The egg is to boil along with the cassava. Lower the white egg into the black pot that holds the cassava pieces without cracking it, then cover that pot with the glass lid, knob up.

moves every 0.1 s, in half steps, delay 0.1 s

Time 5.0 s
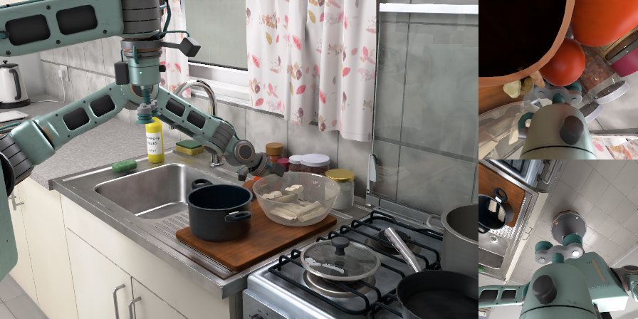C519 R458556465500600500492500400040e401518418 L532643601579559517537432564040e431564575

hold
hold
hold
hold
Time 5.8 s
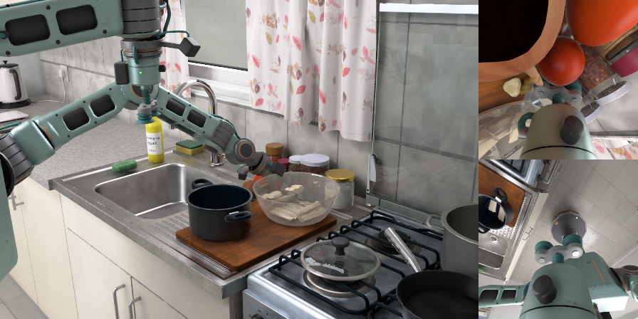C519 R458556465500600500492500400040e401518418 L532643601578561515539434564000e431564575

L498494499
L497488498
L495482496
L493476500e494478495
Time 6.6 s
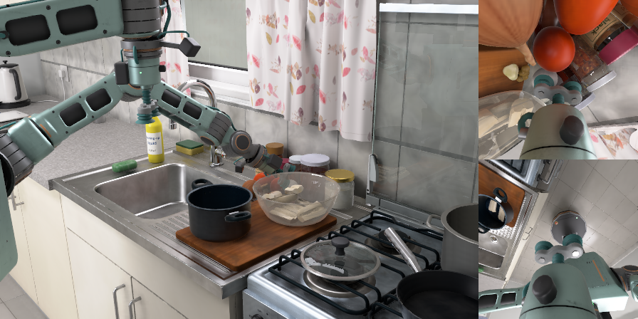C519 R458556465500600500492500400040e401518418 L529635602578560516539433564000e426556575

L472442539
L465434556
L459430564504498498500
L457436550511508509500
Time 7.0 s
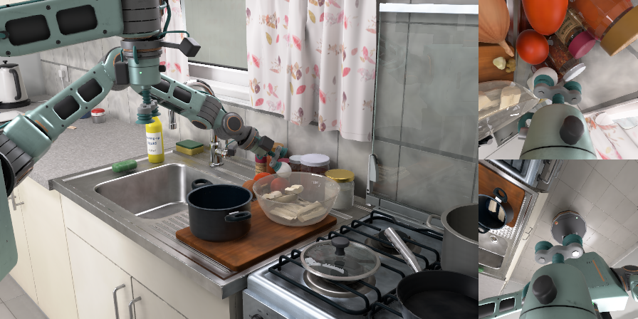C519 R458556465500600500492500400040e401518418 L521620613578560516539433563000e416549580

L460446530520520523500
L461452505528532532500
L462458484532542534500
L465468460531548532500
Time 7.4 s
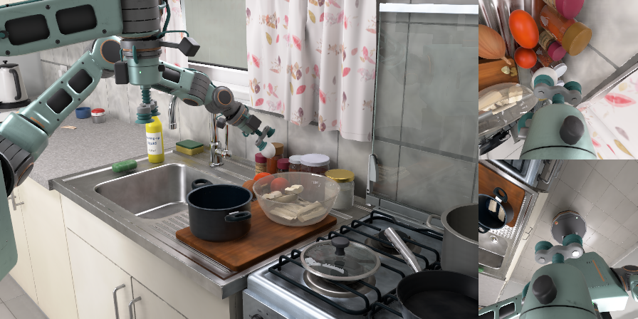C519 R458556465500600500492500400040e401518418 L512610615567574510566436539000e412540576

L468480443531552529500
L471490430529554527500
L474492422529556525500
L476494419527558523500e517468432
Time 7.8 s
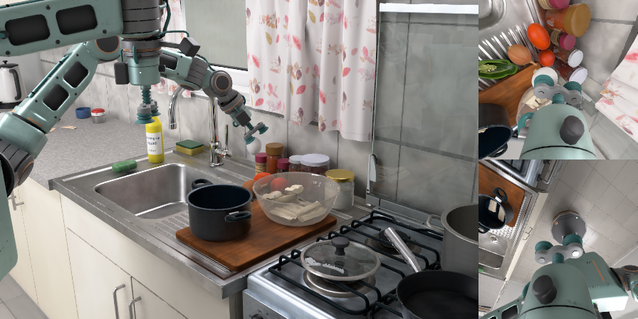C519 R457556465500600500492500400040e401518418 L506607604553584505585447502000e414531564

L476496419527558523500
L475498418526560525500
L473498417523560523500
L473500414520562520500
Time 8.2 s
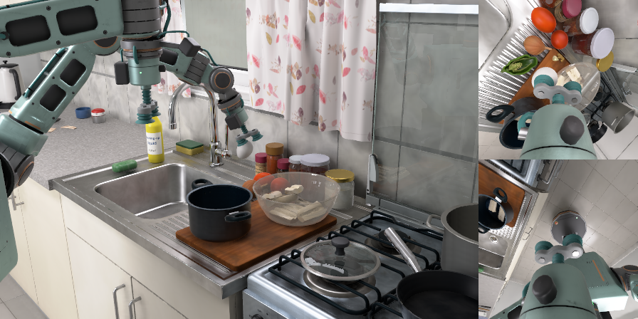C519 R458556465500600500492500400040e401518418 L501606587537593503584468456000e417525547

L474502412517564518500
L473506414512566517500
L472510415508566516500
L473510417505566516500
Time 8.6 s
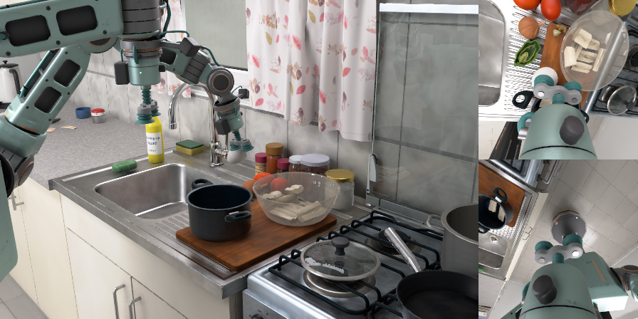C519 R458556465500600500492500400040e401518418 L495606569525597502557487419000e418522533

L475510418504568518500
L475510418502568517500
L474510419502566517500
L474508425502560517500
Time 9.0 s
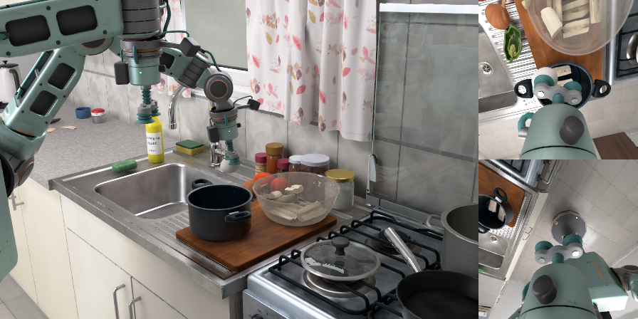C519 R458556465500600500492500400040e401518418 L489608552512599499513497401000e418521520

L477508435502552514500
L483506449499540512500
L488504463498528509500
L493502480496514505500
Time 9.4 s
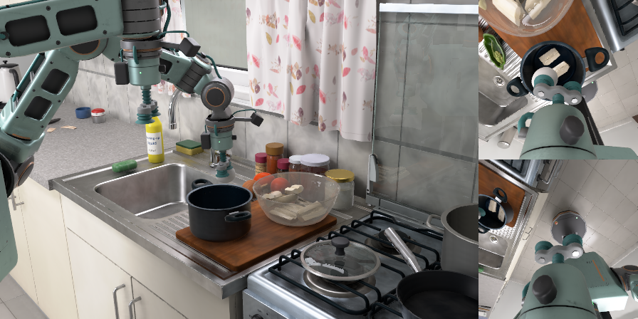C519 R458556465500600500492500400040e401518418 L485610539502600500477501403000e418522511

L498502493492504504500
hold
L500500503493500502500
L499500502493500502500
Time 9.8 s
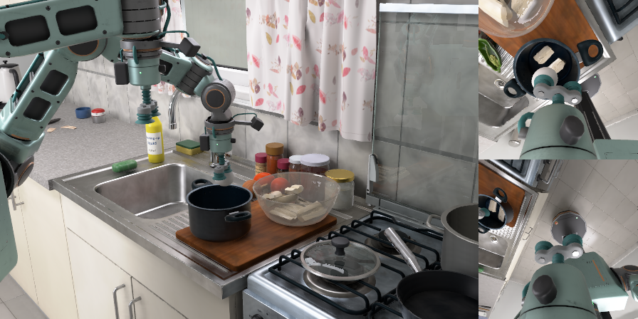C519 R458556465500600500492500400040e401518418 L484610537500600499473499404000e419522512

hold
hold
L496516505
L493536510e516514492
